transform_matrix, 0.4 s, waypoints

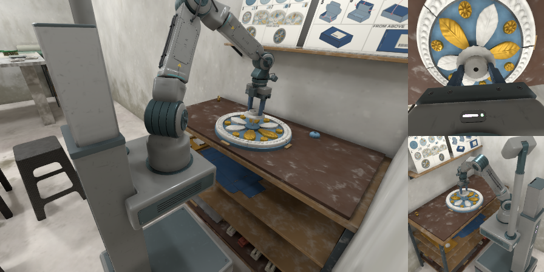R 530 10 123, 0 0 -100, -9 -100 0, 57. Base. Camera -199 -502 458, 55 68 -49, 78 -62 2
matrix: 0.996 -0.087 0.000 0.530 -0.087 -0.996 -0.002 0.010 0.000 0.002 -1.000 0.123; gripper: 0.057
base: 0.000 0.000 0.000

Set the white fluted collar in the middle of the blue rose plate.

matrix: 0.996 -0.088 0.001 0.529 -0.088 -0.996 -0.001 0.010 0.001 0.001 -1.000 0.114; gripper: 0.047
